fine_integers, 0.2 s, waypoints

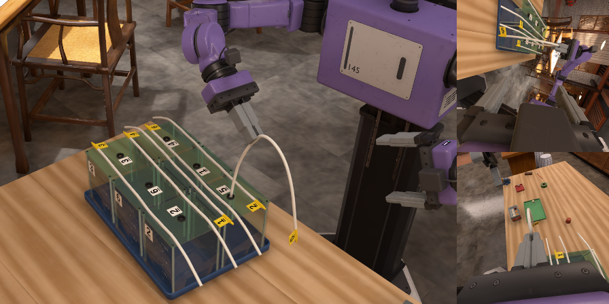R 618 2 324, 17 80 -58, 98 -21 0, 5. L 565 261 353, -4 -90 -44, -9 -44 89, 94. Camera 1385 564 966, -63 -51 -59, -66 75 5
61787,233,32380,-18452,-14916,-9533,502,56491,26071,35344,20250,-1198,194,9400

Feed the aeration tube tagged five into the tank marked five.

62064,-342,27761,-18449,-14910,-9539,577,56512,26040,35344,20252,-1197,193,9400
